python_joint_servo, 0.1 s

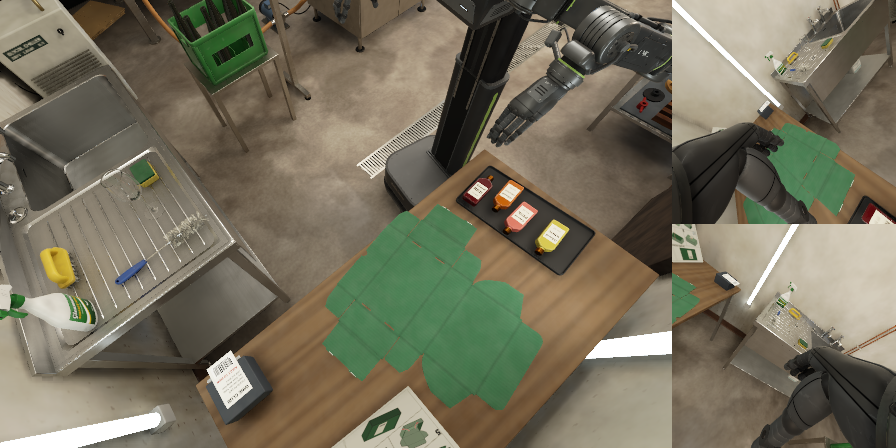R joints 143 17 -114 115 97 -67 93, 439 7 446, 0 0 -100, 100 0 0, 81, tips 13 -10 103, 18 89 104, 3 90 105, -11 90 102, -24 88 86. L joints -64 62 93 126 90 -81 9, 320 470 380, 0 0 -100, -100 0 0, 81, tips 13 10 103, 18 -89 104, 3 -90 105, -11 -90 102, -24 -88 86. Torso joints 860. Base. Camera 836 748 945, -12 -42 -90, -88 46 -10
right.servo_j([2.493, 0.305, -1.988, 2.002, 1.686, -1.166, 1.619])
right.gripper.move(0.081)
right.move_thumb(0.013, -0.010, 0.103)
right.move_index(0.018, 0.089, 0.104)
right.move_middle(0.003, 0.090, 0.105)
right.move_ring(-0.011, 0.090, 0.102)
right.move_little(-0.024, 0.088, 0.086)
left.servo_j([-1.122, 1.087, 1.615, 2.201, 1.570, -1.412, 0.148])
left.gripper.move(0.081)
left.move_thumb(0.013, 0.010, 0.103)
left.move_index(0.018, -0.089, 0.104)
left.move_middle(0.003, -0.090, 0.105)
left.move_ring(-0.011, -0.090, 0.102)
left.move_little(-0.024, -0.088, 0.086)
torso.move(0.860)
base.move(0.000, 0.000, 0.000)

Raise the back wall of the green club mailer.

right.servo_j([2.493, 0.303, -1.987, 2.001, 1.687, -1.166, 1.620])
left.servo_j([-1.122, 1.086, 1.615, 2.199, 1.570, -1.412, 0.146])
base.move(0.054, -0.014, 0.057)
